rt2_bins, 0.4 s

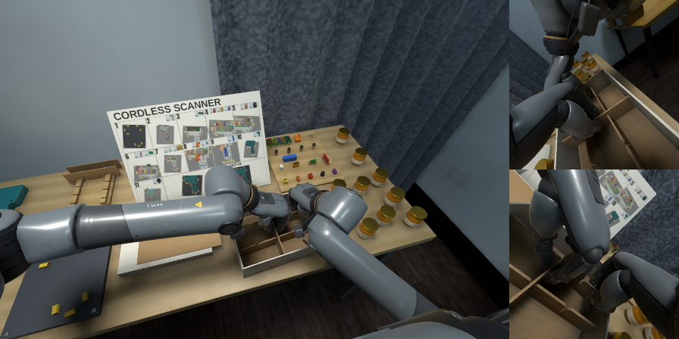R 442 -217 44, 8 -6 -99, 99 15 7, 3, tips 16 36 122, 24 57 124, 6 55 125, -13 42 57. L 406 -136 52, -3 -6 -100, -4 100 -6, 0, tips 17 -39 123, 24 -53 125, 6 -54 124, -14 -43 56. Base. Camera 127 -18 611, 66 -15 -74, -22 -97 0

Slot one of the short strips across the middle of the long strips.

0 128 128 128 128 128 128 232 128 128 129 128 130 128 128 132 128 128 128 132 128 128 126 125 131 128 254 129 128 128 128 128 128 128 128 128 128 128 128 128 128 128
